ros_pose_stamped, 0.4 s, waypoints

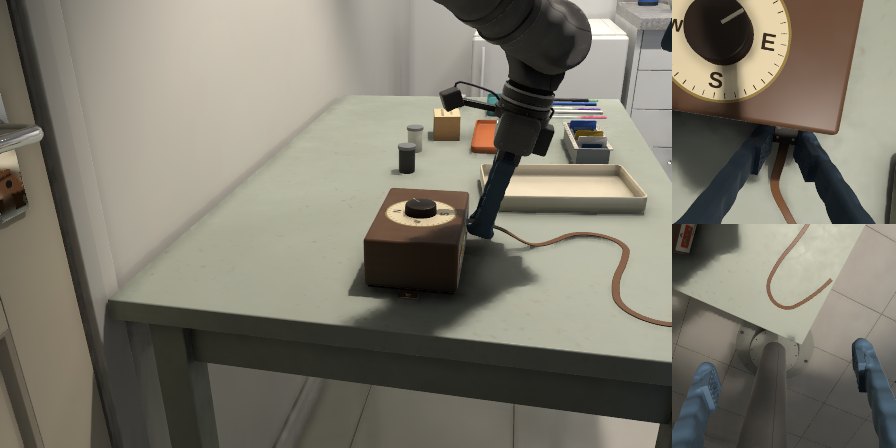R 416 0 1086, 0 0 -100, 32 -95 0, 124. L 635 166 817, 6 25 -97, 96 -27 0, 20. Camera -157 368 1167, 92 0 -40, -2 -100 -4
right_pose: {position: {x: 0.4161, y: -0.0002, z: 1.0859}, orientation: {x: -0.987, y: -0.160, z: 0.000, w: 0.001}}
right_gripper: {position: 0.1240}
left_pose: {position: {x: 0.6352, y: 0.1657, z: 0.8168}, orientation: {x: -0.791, y: -0.598, z: -0.101, w: 0.079}}
left_gripper: {position: 0.0202}

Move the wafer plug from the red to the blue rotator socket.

right_pose: {position: {x: 0.4161, y: 0.0000, z: 1.0859}, orientation: {x: -0.987, y: -0.160, z: 0.000, w: 0.001}}
left_pose: {position: {x: 0.6344, y: 0.1650, z: 0.8169}, orientation: {x: -0.791, y: -0.599, z: -0.100, w: 0.079}}
left_gripper: {position: 0.0405}
